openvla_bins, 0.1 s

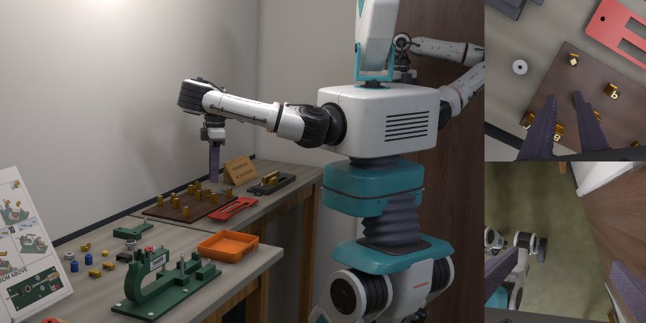R 519 -144 2252, -3 97 24, 82 -12 56, 128. L -91 50 2112, -3 97 24, 18 25 -95, 24. Base. Camera 632, 2 -97 -24

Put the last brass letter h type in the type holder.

128 128 128 128 128 128 255 114 130 119 131 89 118 48 128 128 128
